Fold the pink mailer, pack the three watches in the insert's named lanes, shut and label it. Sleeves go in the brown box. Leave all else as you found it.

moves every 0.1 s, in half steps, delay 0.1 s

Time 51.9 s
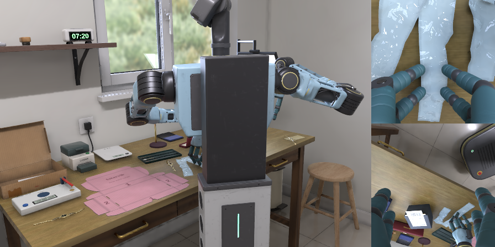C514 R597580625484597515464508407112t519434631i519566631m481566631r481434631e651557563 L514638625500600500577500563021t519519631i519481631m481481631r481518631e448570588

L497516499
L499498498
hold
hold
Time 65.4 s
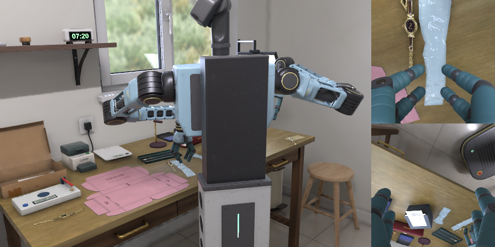C514 R597580625484598515464508407112t519434631i519566631m481566631r481434631e651557563 L494630614500600500592500539022t519519631i519481631m481481631r481519631e428566577

hold
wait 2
L497500497
hold
L497500497
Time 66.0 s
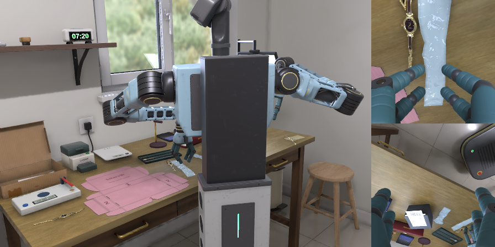C514 R597580625484597515464508407112t519434631i519566631m481566631r481434631e651557563 L494631614500600500592500539022t519519631i519481631m481481631r481519631e428566577

hold
hold
L499518498
L500536500
L502550499
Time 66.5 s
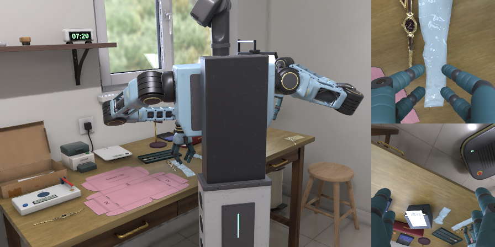C514 R597580625484597515464508407112t519434631i519566631m481566631r481434631e651557563 L494632614500600500592500539022t519519631i519481631m481481631r481519631e428566577

L500552500
L499538498
hold
hold
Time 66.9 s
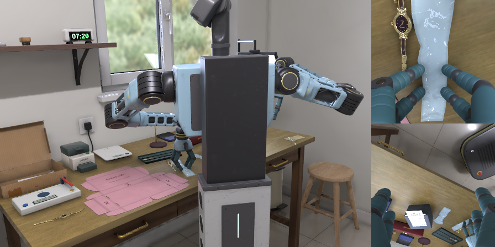C514 R597580625484597515464508407112t519434631i519566631m481566631r481434631e651557563 L494639614500600500592500539022t519519631i519481631m481481631r481519631e429569576

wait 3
L499504498
hold
Lt500501500
Lt500495500i500505500m500505500r500495500
hold
hold
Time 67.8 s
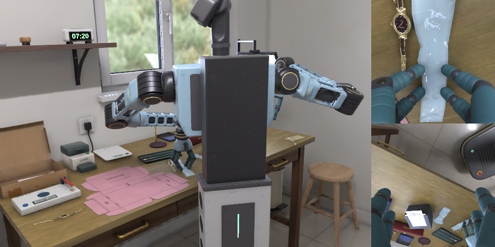C514 R597580625484597515464508407112t519434631i519566631m481566631r481434631e651557563 L494639614500600500592500539019t519517631i519482631m481482631r481517631e429569576

Lt500495500i500505500m500505500r500495500
L498502496t500495500i500505500m500505500r500495500
Lt500495500
L497504497t500495500i500505500m500505500r500495500
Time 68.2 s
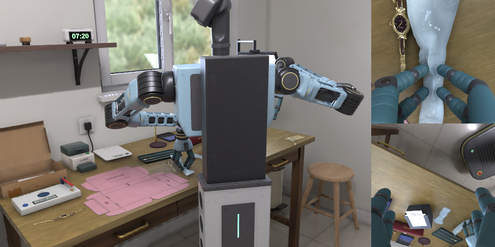C514 R597580625484597515464508407112t519434631i519566631m481566631r481434631e651557563 L494639614500600500592500539009t519512631i519487631m481487631r481512631e429569576

Lt500495500i500505500m500505500r500495500
Lt500495500i500505500m500505500r500495500
Lt500494500i500505500m500505500r500495500
Lt500494500i500506500m500505500r500495500
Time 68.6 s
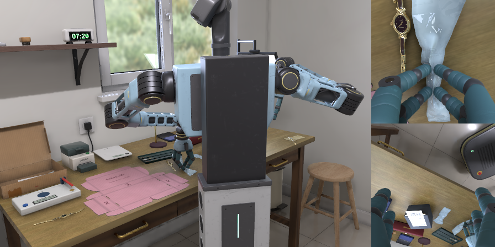C514 R597580625484597515464508407112t519434631i519566631m481566631r481434631e651557563 L494639614500600500592500539002t519508632i519490632m481492631r481508631e429569576

Lt500494500i500506500m500506500r500494500
Lt500494499i500507499m500507499r500493499
L497504497t500494497i500508497m500508497r500492497
Lt500487493i500518491m500518491r500482491
Lt500481490i500527485m500526485r500474485
Lt500479489i500529483m500528483r500471483
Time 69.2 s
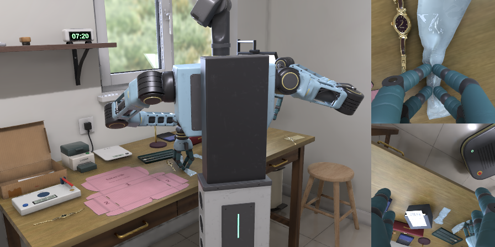C514 R597580625484597515464508407112t519434631i519566631m481566631r481434631e651557564 L494639614500600500592500539000t519505632i519491633m481492633r481508633e429569576

L499504498
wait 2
L499490498
L499478498
L499468498
L498458496
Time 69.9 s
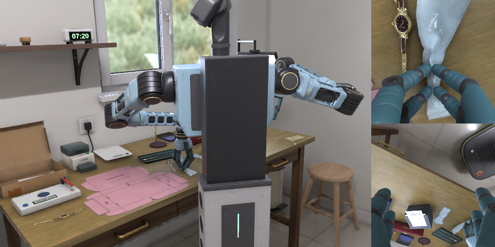C514 R597581625484598515464508407112t519434631i519566631m481566631r481434631e651557563 L494638614500600500592500539000t519505632i519491633m481492633r481508633e429568576

L498438496
L497414499500498500500
L492386501500494500500
L479370507502486499500
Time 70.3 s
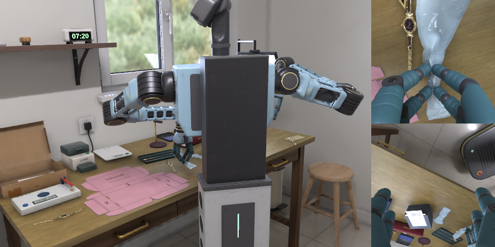C514 R597580625484597515464508407112t519434631i519566631m481566631r481434631e651557563 L494629614500600500592500539000t519505632i519491633m481492633r481508633e427565577

L444382517506472499500
L409410531508456499500
L377446542510446498500
L360474550512442497500
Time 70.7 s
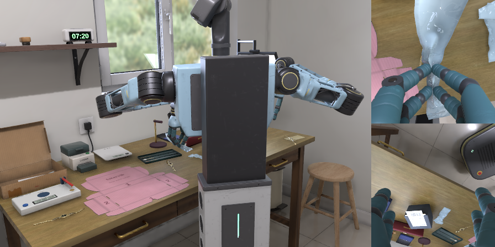C514 R597581625483597515464508407112t519434631i519566631m481566631r481434631e651557563 L487610617501600503586498551000t519505632i519491633m481492633r481508633e421558575

L352490551513440499500
L348498546513440499500
L344500528513438499500
L344504507513440499500
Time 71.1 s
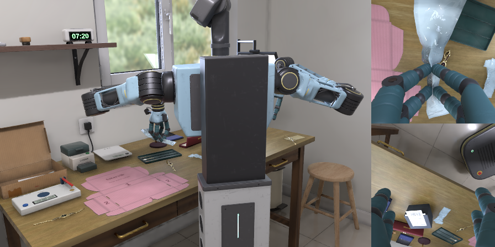C514 R597580625484597515464508407112t519434631i519566631m481566631r481434631e651557563 L464607625500600510565492576000t518505632i519491633m481492633r481508633e412553564

L345504480514438498500
L347506459514440498500
L351508447513440499500
L354508439513440499500
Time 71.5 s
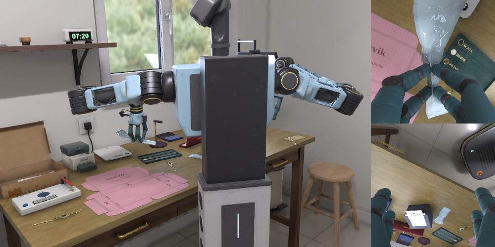C514 R597580625484597515464508407112t519434631i519566631m481566631r481434631e651557563 L439608625498599516535485592000t518505632i519491633m481492633r481508633e405548548

L356508438513440499500
L355508436513440499500
L355508436513440499500
L355506436513438499500
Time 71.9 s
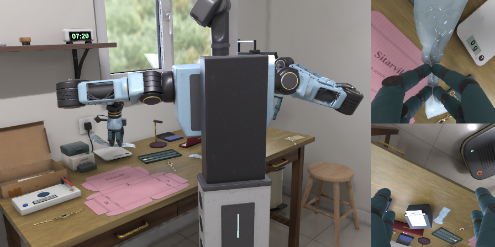C514 R597580625484597515464508407112t519434631i519566631m481566631r481434631e651557563 L415609615492597522502478598000t518505632i519491633m481492633r481508633e402538531

L353506437513438499500
L355508436513438499500e509472450
L356508438513440499500
L356508438513440499500
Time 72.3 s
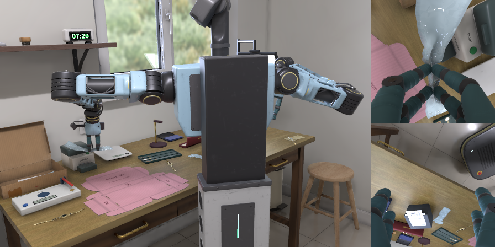C514 R597580625484597515464508407112t519434631i519566631m481566631r481434631e651557564 L388611604485596525465471589000t518505632i519491633m481492633r481508633e404530519

L355508436511444500500
L355508436511450500500
L355508436507466501500
L356510438
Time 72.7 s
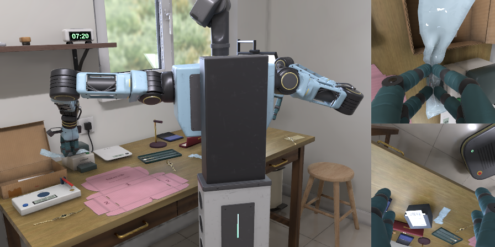C514 R597580625484597515464508407112t519434631i519566631m481566631r481434631e651557564 L367612596479594525442467574000t518505632i519491633m481492633r481507633e404529516

L357522442
L367540450
L396568466m500528483
L429590483
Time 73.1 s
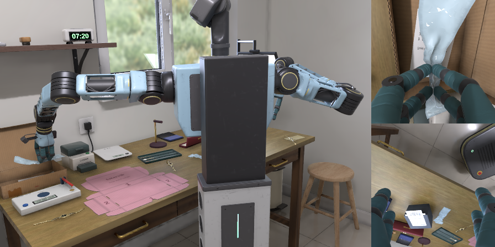C514 R597580625484597515464508407112t519434631i519566631m481566631r481434631e651557564 L344616586477594525436466569000t518505632i519491633m481492633r481507633e403533521

L459590496
L481578502
L495550504
hold
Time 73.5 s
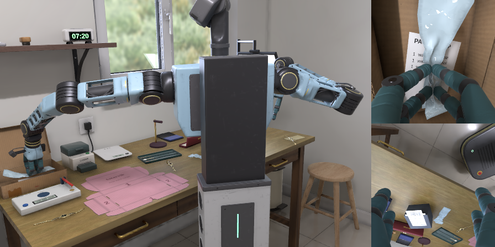C514 R597580625484598515464508407112t519434631i519566631m481566631r481434631e651557564 L334629584477594525436466569000t518505632i519491633m481492633r481508633e402543531

hold
hold
hold
L502500499
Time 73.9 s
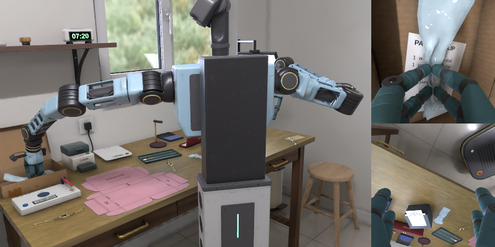C514 R597580625484598515464508407112t519434631i519566631m481566631r481434631e651557564 L334633585476594525436465569000t519505632i519491633m481492633r481508633e403545533

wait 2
L502498499t500483490i500526485m500525485r500475485
Lt500496496i500512493m500511493r500489493
Lt500510498i500495497m500494497r500506497
Lt500514499i500489499m500488499r500512499
Lt500515500i500486500m500486500r500514500
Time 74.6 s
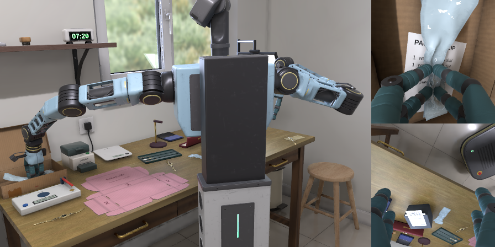C514 R597580625484598515464508407112t519434631i519566631m481566631r481434631e651557564 L334633585476594525436465569000t519507631i519492631m481492631r481508631e403545533

Lt500509500i500490500m500490500r500510500
Lt500503500i500496500m500496500
Lr500501500
Lt500499500
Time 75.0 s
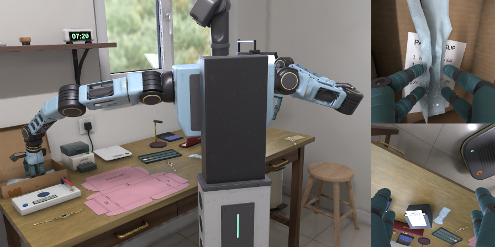C514 R597580625484598515464508407112t519434631i519566631m481566631r481434631e651557564 L334633585476594525436465569025t519521631i519480631m481480631r481520631e403545533

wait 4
L504498498
hold
hold
hold
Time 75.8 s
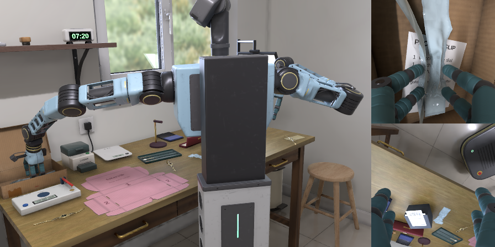C514 R597580625484598515464508407112t519434631i519566631m481566631r481434631e651557564 L334633585476594525436465569024t519520631i519480631m481480631r481520631e403545533

L507460495
L509424492
L513394486
L519392488500502500500m500501500r500499500
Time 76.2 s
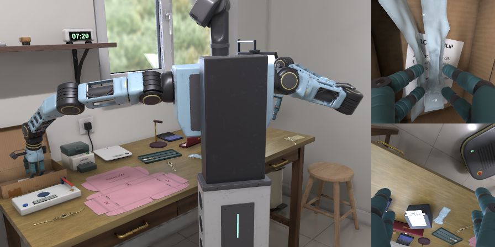C514 R597580625484598515464508407112t519434631i519566631m481566631r481434631e651557564 L334628585476594525436466569024t519520631i519480631m481480631r481520631e402542530

L545418502497514499500t500496499i500506498m500506498r500493498
L576454524493526499500t500501500i500500501m500501500r500499500
L608480543491536500500t500496499i500506498m500506498r500493498
L633492556491540500500t500501501i500499501m500498501r500502501e504488474
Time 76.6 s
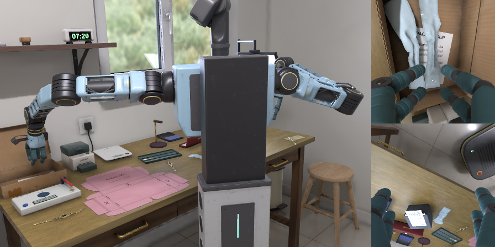C514 R597580625484598515464508407112t519434631i519566631m481566631r481434631e651557564 L340615585478594525441466573020t519518630i519482630m481483630r481517630e403533521

L648496560491540500500e504492483
L654496564491542500500
L657496565491542500500
L657496565490542498500r500501500
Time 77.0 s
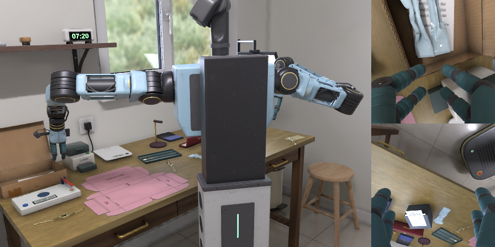C514 R597580625484598515464508407112t519434631i519566631m481566631r481434631e651557564 L365614595483596524461471587021t519519631i519482631m481481631r481518631e404531518

L657498565488542498500
L657498565488542498500
L657498565491542500500
L654498564491542500500
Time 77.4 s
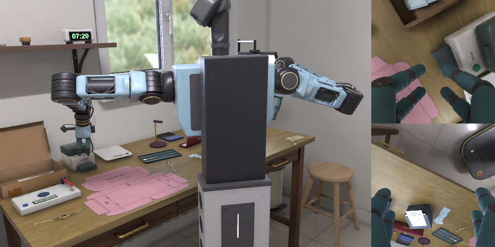C514 R597580625484598515464508407112t519434631i519566631m481566631r481434631e651557564 L387613605488597521479476595021t519519631i519482631m481481631r481519631e403533522

L654498564491542500500
L654496564491540500500
L654496564491540500500
L655496562491540500500
